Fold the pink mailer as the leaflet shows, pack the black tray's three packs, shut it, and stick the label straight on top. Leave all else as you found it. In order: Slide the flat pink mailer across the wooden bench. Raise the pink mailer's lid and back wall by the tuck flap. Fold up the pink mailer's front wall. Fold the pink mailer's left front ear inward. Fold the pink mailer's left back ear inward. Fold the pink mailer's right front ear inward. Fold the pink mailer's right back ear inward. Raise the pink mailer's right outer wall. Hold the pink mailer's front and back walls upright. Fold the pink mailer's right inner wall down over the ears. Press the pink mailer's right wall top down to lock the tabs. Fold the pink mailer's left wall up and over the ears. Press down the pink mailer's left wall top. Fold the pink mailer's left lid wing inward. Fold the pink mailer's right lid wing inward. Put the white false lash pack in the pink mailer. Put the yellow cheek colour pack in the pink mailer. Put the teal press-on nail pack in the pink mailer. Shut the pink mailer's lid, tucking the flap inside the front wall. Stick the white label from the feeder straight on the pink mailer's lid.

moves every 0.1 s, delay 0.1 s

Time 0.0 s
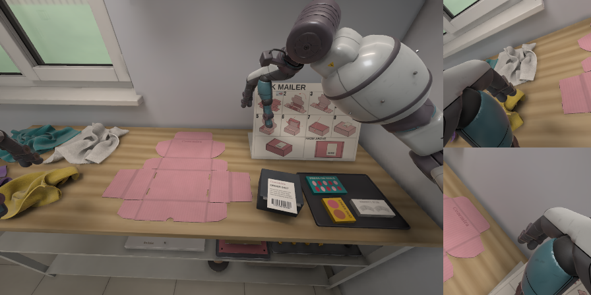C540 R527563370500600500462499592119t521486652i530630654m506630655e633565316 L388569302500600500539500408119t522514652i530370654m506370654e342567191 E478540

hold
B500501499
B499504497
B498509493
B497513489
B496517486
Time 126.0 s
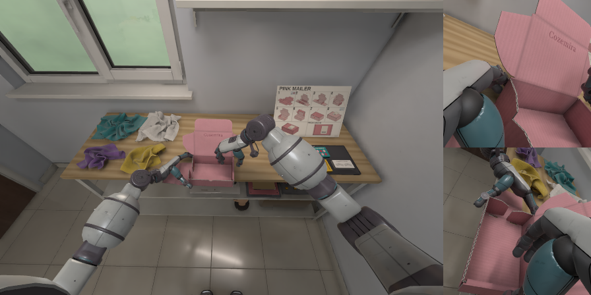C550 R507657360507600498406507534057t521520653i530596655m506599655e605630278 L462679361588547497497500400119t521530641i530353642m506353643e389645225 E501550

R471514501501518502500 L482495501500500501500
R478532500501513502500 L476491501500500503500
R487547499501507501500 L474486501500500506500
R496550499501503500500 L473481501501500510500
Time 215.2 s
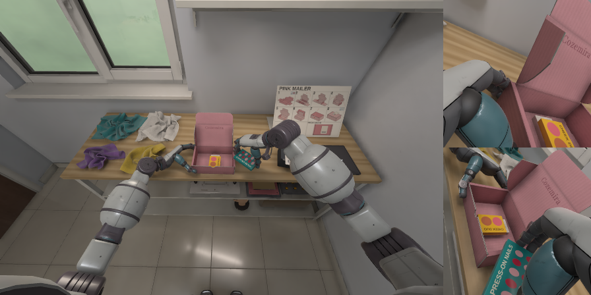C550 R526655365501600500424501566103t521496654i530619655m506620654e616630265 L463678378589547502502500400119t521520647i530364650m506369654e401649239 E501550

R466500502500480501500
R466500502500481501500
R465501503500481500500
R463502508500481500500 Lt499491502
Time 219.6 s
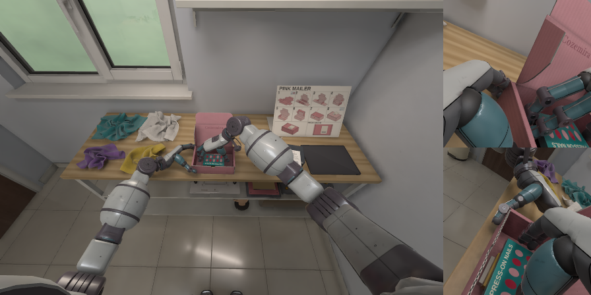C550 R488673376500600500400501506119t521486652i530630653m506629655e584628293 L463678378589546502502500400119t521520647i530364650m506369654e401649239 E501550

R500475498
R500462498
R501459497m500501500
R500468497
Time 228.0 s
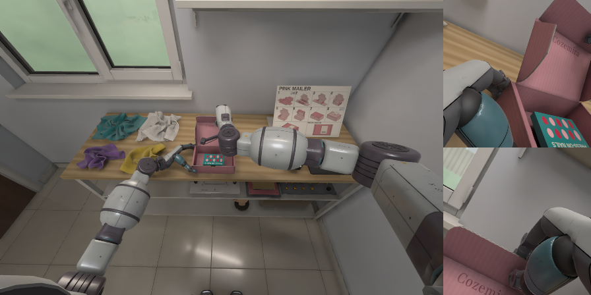C550 R496633408492572569501431573000t521549652i530567654m506567655e607592312 L463678379589547502502500400119t521520648i530363649m506369654e401649239 E501550

R499521494t503523491m500488495
R499512497
hold
Rt504526490i499486494
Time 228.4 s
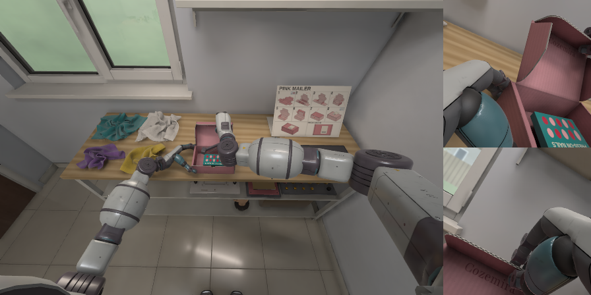C550 R496638406492567574501426567000t521548653i530566654m505567655e606598309 L463678378588547502502500400119t521520648i530363649m506369654e401649238 E501550

hold
Rt503519493i500489496m501491496
R500503499498501499500t501506498i501496499m501497499
R499501498497502498500t500499500i501500500m500500499
R499498498497503497500m500501500
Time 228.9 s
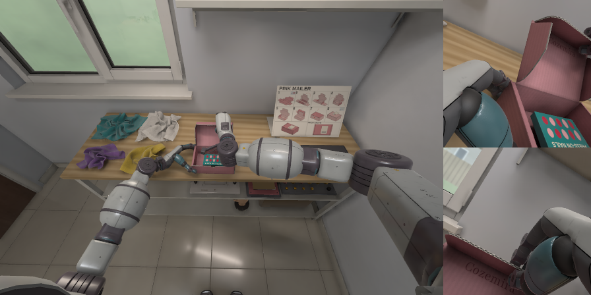C550 R496638406493568573501427568000t521547653i530567654m506568655e606598309 L463678378589547502502500400119t521520648i530363649m506369654e401649238 E501550

R499497498497504497500t500499500i500500499
R499496499498503497500i500500499
R499496499496503497500t500497499i500502499m500502499
R499493496490502498500t500494500i500507500m500508499
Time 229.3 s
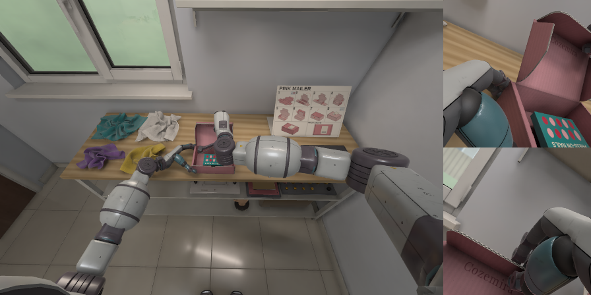C550 R496636405499570572501428570002t520546653i530569654m505570655e604597310 L463678378589547502502500400119t521520648i530363649m506369654e401649238 E501550

R500491493484501500500t501490500i500512500m500512499e503483508
R501491492480500500500t501489500i500516500m501514499
R501491492479500500500t501489500i500513501m501511500
R500493491479500500500t500489500i500510501m500509500
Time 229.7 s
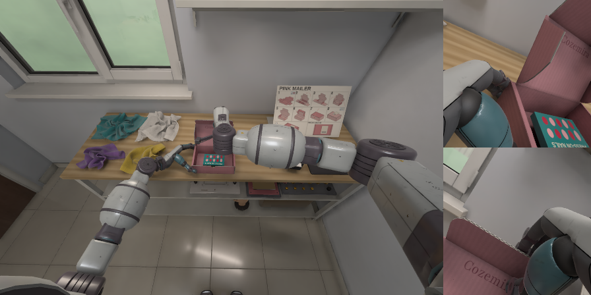C550 R496633401501584554501446584028t521535653i530584654m506584654e605592313 L463678378589546502502500400119t521520648i530363649m506369654e401649238 E501550

R499494491480500500500t500488501i500508501m500508501e499483509
R499496491479500501500t500488500i500510500m500509500e498483509
R499498490479500501500t500488500i500511500m500510500e497485508
R500500489479500500500t500489500i500511500m500511500e496489507
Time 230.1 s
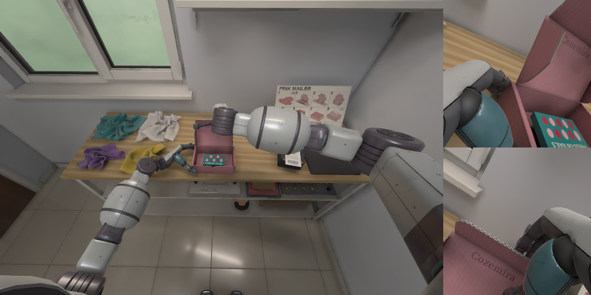C550 R496632396500596527501473596053t521521653i530596655m506595654e605585316 L463678378589546502502500400119t521520648i530363649m506369654e401649239 E501550

R500500487480500500500t500492500m500508500e495490507
R500499486480500500500m500505500
R500500485479500501500 Lt498492501i500514505
R500499483479500501500
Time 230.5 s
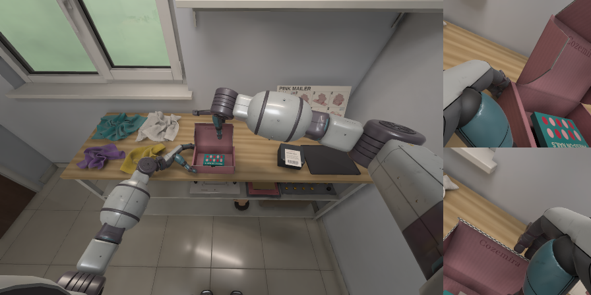C550 R496632389500600499501501600072t521512653i530605655m506605654e603581319 L463678379589546502502500400119t521520648i530363649m506369654e401649239 E501550

R500499482480500500500
R499499480480500500500
R499502478480500500500e492498505
R499508475482500500500i500499500e495502502
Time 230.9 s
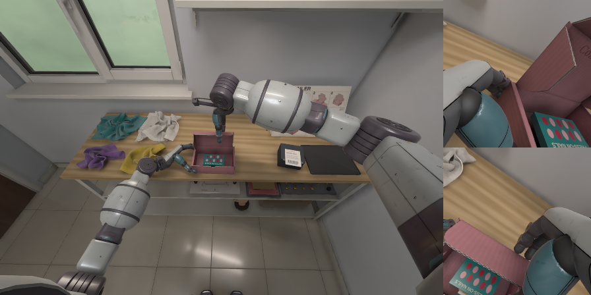C550 R495631380499595470501530595073t521512653i530605655m506605654e600580321 L463678378589546502502500400119t521520647i530363650m506369654e401649238 E501550

R499516475487500500500m500500501e498508498
R499522479495500500500
R500524486503500500500
R500524492511500500500
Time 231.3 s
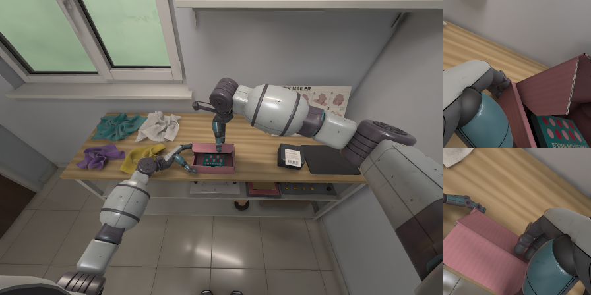C550 R495638370499590457501543590073t521511653i530604655m506605655e600582320 L463678378589546502502500400119t521520647i530363650m506369654e401649238 E501550

R500523497517501500500m500499500
R500519500519500500500
R500518502519500500500
R500518507515500500500m500500499e505508493
